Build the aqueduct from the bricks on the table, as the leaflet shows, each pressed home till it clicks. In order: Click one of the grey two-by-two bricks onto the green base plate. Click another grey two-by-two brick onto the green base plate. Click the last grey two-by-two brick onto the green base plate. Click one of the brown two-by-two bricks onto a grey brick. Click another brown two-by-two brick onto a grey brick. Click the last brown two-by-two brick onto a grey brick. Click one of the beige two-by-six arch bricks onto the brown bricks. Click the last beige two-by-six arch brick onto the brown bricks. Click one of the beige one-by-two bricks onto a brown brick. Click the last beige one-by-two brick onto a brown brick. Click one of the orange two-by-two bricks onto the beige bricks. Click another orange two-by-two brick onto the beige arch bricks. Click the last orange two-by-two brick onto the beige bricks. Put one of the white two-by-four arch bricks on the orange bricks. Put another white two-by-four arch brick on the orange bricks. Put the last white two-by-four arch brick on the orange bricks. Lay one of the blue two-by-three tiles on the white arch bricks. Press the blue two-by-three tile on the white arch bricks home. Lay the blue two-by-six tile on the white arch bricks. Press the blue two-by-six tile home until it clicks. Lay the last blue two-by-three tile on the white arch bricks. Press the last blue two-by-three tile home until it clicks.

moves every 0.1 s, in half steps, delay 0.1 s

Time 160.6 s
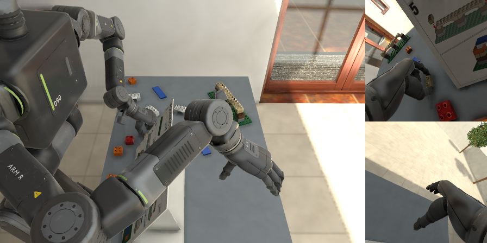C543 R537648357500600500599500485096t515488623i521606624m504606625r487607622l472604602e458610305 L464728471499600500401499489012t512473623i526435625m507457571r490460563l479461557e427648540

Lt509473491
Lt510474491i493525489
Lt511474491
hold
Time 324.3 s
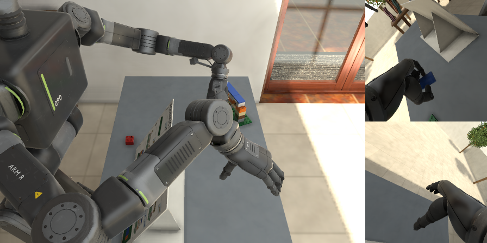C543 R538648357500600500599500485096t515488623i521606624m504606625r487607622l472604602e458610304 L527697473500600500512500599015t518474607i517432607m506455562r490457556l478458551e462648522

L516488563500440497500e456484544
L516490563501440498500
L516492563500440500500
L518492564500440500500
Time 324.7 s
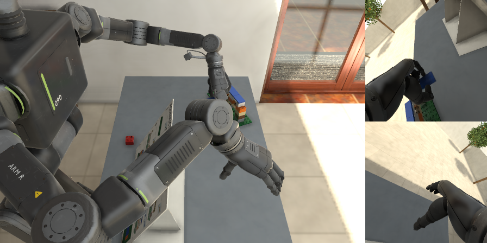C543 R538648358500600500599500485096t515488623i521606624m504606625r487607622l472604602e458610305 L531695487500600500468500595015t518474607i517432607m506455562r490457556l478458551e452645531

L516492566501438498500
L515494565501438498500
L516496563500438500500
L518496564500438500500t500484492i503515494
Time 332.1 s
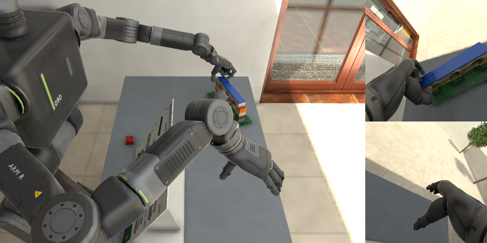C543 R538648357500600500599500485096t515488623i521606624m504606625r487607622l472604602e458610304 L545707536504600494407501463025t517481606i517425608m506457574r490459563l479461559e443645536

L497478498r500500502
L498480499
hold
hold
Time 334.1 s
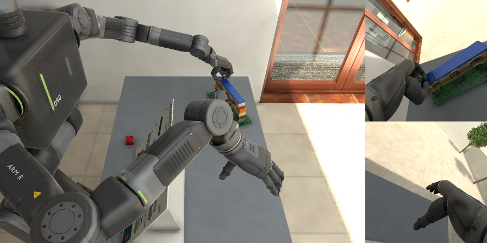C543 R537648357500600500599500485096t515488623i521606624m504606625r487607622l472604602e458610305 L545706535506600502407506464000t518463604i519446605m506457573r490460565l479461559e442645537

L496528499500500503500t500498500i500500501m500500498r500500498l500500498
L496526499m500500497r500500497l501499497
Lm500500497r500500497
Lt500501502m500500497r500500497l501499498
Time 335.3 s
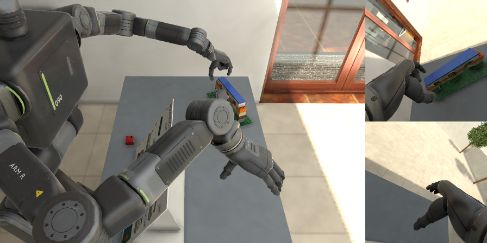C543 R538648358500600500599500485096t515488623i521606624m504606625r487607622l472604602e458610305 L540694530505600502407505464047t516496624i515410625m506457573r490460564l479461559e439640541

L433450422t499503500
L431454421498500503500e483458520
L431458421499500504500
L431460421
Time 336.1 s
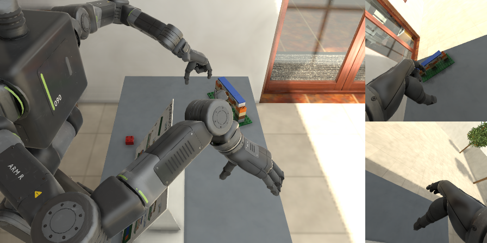C543 R537648357500600500599500485096t515488623i521606624m504606625r487607622l472604602e458610305 L514679499501600500407501463055t515501624i515405625m506456574r490460566l478461559e433628546

L489514487
hold
hold
hold
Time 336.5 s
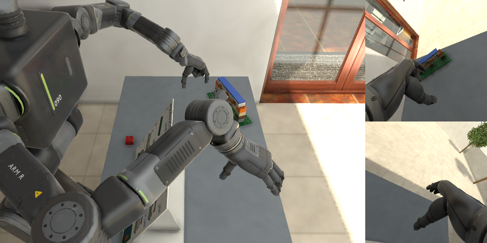C543 R538648358500600500599500485096t515488623i521606624m504606625r487607622l472604602e458610305 L512681497500600500407500463055t515501624i515405625m506456574r490460566l478461559e433631546

hold
hold
hold
hold
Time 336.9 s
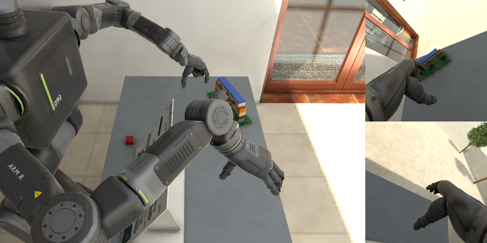C543 R538648357500600500599500485096t515488623i521606624m504606625r487607622l472604602e458610305 L512681497500600500407500463055t515501624i515405625m506456574r490460566l478461559e434631546

hold
hold
hold
hold
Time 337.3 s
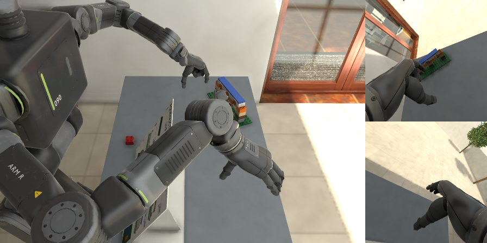C543 R538648357500600500599500485096t515488623i521606624m504606625r487607622l472604602e458610305 L512681497500600500407500463055t515501624i515405625m506456574r490460566l478461559e434631546

done
